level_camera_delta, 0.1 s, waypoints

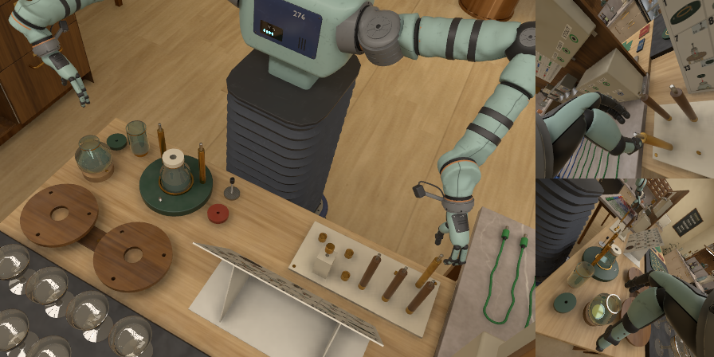R -443 879 938, 0 100 -1, 73 0 -69, 81, tips 13 -10 103, 18 89 104, 3 90 105. L 478 914 522, 0 100 1, -27 -1 96, 36, tips 13 -15 104, 18 -64 105, 4 -63 105. Base. Camera 1115, 6 79 61, 100 -8 0

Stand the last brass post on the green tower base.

R500500500501501500500t500500500 L505507499500499500499t500500500m500500500 B501499500
